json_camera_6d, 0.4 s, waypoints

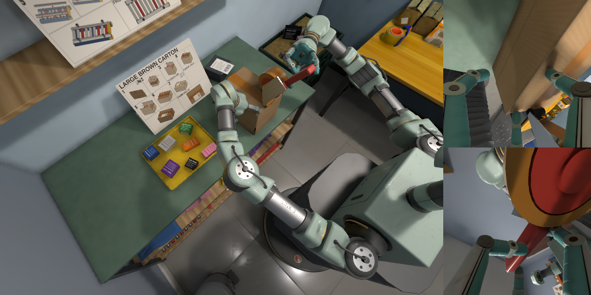R 235 -253 704, -52 80 -31, 80 58 16, 81, tips 0 10 123, 37 35 147, -71 46 146. L 100 -169 917, 40 4 92, -29 -94 17, 106, tips 0 60 147, 52 -30 146, -53 -32 146. Base. Camera 1782, -5 -40 -91
{"right": {"position": [0.235, -0.253, 0.704], "rotation": [-0.305, 0.166, 0.938, 0.801, 0.578, 0.158], "gripper": 0.081, "thumb": [0.000, 0.010, 0.123], "index": [0.037, 0.035, 0.147], "middle": [-0.071, 0.046, 0.146]}, "left": {"position": [0.100, -0.169, 0.917], "rotation": [-0.869, 0.336, 0.364, -0.291, -0.941, 0.172], "gripper": 0.106, "thumb": [0.000, 0.060, 0.147], "index": [0.052, -0.030, 0.146], "middle": [-0.053, -0.032, 0.146]}, "base": [0.000, 0.000, 0.000]}

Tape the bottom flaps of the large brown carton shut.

{"right": {"position": [0.249, -0.237, 0.706], "rotation": [-0.343, 0.105, 0.933, 0.790, 0.569, 0.227], "gripper": 0.067, "thumb": [0.000, 0.025, 0.105], "index": [0.031, 0.010, 0.146], "middle": [-0.071, 0.028, 0.148]}, "left": {"position": [0.100, -0.169, 0.921], "rotation": [-0.877, 0.330, 0.349, -0.285, -0.943, 0.174], "gripper": 0.090, "thumb": [0.000, 0.059, 0.147], "index": [0.052, -0.030, 0.146], "middle": [-0.045, -0.031, 0.147]}, "base": [0.000, 0.000, 0.000]}
